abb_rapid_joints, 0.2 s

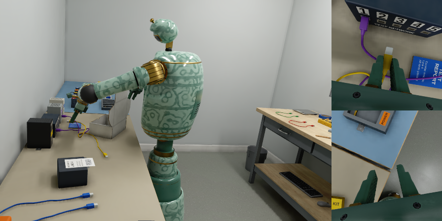R joints 85 80 -106 128 -157 79 -117, 401 -391 133, 40 -18 -90, -42 -91 -1, 37. L joints 67 28 -84 91 73 -102 127, 534 159 81, 37 19 -91, 48 -88 1, 14. Torso joints 410. Base. Camera -376 1514 627, 24 -93 -26, -95 -28 11
T_ROB_R: MoveAbsJ [85.0,80.3,-106.0,127.8,-157.0,78.8,-117.1], vmax, fine, tool0;
T_ROB_R: g_MoveTo 36.9;
T_ROB_L: MoveAbsJ [67.4,28.0,-84.1,91.4,73.5,-102.1,126.7], vmax, fine, tool0;
T_ROB_L: g_MoveTo 13.9;
Set_torso [409.8];
Set_base [0.0,0.0,0.0];

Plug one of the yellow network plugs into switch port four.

T_ROB_L: MoveAbsJ [67.4,27.9,-84.1,91.1,73.3,-101.9,126.6], vmax, fine, tool0;
T_ROB_L: g_MoveTo 0.0;
Set_base [0.0,-0.1,0.0];
